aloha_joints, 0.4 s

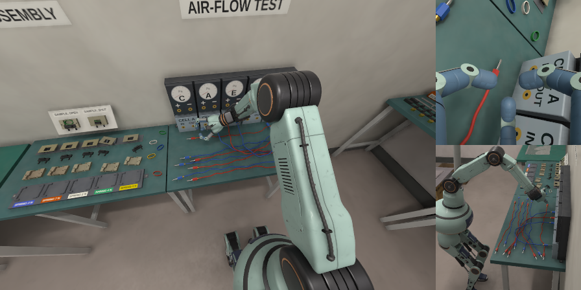R joints -1 44 90 -103 -55 112, 579 208 101, 20 80 -57, 94 0 34, 27, tips 0 -22 133, 18 10 133, -19 11 132. Torso joints 254. Base. Head -10 54. Camera 46 197 693, 58 -10 -81, -17 -98 0
[-0.013, 0.761, 1.573, -1.793, -0.954, 1.953, 0.19, 0.000, -0.022, 0.133, 0.018, 0.010, 0.133, -0.019, 0.011, 0.132, 0.254, 0.000, 0.000, 0.000, -0.175, 0.943]

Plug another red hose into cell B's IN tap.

[-0.086, 0.827, 1.356, -2.127, -0.940, 2.112, 0.19, 0.000, -0.022, 0.133, 0.018, 0.011, 0.133, -0.019, 0.011, 0.133, 0.254, 0.000, 0.000, 0.000, -0.177, 0.940]
